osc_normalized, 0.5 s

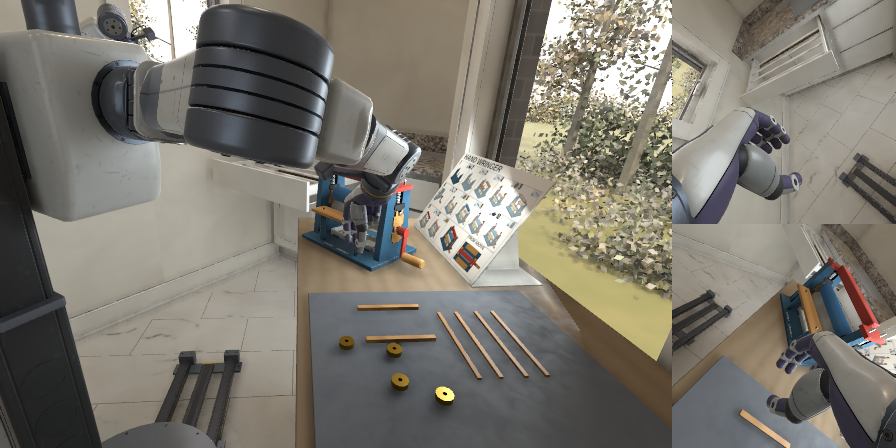R 298 -447 978, 1 0 -100, 76 65 1, 38, tips 15 20 124, 23 73 126, 6 73 126, -10 40 66, -22 39 60. L 471 350 1219, 0 0 -100, -98 -20 0, 42, tips 15 -18 125, 21 -75 125, 4 -76 125, -12 -76 122, -27 -78 109. Base. Camera -301 -707 1258, 83 43 -35, 47 -88 4

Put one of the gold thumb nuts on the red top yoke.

[-0.578, -0.237, -0.339, -0.009, 0.002, 0.515, 0.20, 0.000, 0.000, 0.000, 0.000, 0.000, 0.000, 0.000, 0.000, 0.000, 0.000, 0.000, 0.000, 0.000, 0.000, 0.000, 0.000, 0.000, 0.000, 0.000, 0.000, 0.000, 0.12, 0.000, 0.000, 0.000, 0.000, 0.000, 0.000, 0.000, 0.000, 0.000, 0.000, 0.000, 0.000, 0.000, 0.000, 0.000, 0.000, 0.000, 0.000]
